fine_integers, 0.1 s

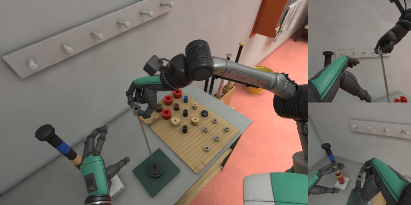R 541 67 484, -1 55 -84, 100 1 -1, 9, tips 18 29 107, 18 63 108, 6 45 63, -10 42 56, -22 41 51. L 541 162 412, 55 -71 -44, -66 -5 -75, 96, tips 15 12 123, 21 -106 124, 4 -106 125, -13 -107 122, -28 -104 102. Base. Camera 265 175 839, 57 -35 -75, -63 -77 -11
54072,6703,48386,-18804,-18969,-5484,924,1816,2948,10680,1836,6257,10840,635,4487,6293,-1044,4248,5565,-2177,4143,5097,54118,16152,41234,-15325,21427,-16472,9600,1503,1200,12308,2112,-10569,12422,396,-10623,12529,-1256,-10690,12155,-2816,-10439,10221,0,0,0

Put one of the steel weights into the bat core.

54121,6707,48129,-18767,-18978,-5477,0,1773,3735,10245,1991,5211,10345,637,4494,6292,-1068,4278,5521,-2091,4050,5169,54130,16144,41231,-15325,21426,-16470,9600,1501,1195,12310,2112,-10563,12425,396,-10616,12531,-1257,-10692,12153,-2816,-10436,10223,0,0,1
